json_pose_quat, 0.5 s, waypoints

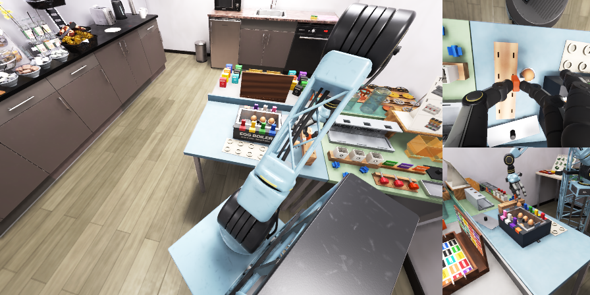R 158 -648 925, 0 17 -99, 81 58 10, 10, tips 0 -18 175, 30 95 176, 0 15 178, -30 95 177. Camera -2 153 1584, 48 -41 -77, -65 -76 0
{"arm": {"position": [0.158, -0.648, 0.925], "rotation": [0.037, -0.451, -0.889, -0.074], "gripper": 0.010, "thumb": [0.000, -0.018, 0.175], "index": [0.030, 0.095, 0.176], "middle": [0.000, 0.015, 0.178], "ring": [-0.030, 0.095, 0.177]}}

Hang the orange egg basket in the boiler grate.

{"arm": {"position": [0.159, -0.647, 0.931], "rotation": [0.037, -0.451, -0.888, -0.075], "gripper": 0.000, "thumb": [0.000, -0.004, 0.170], "middle": [0.000, -0.006, 0.168]}}
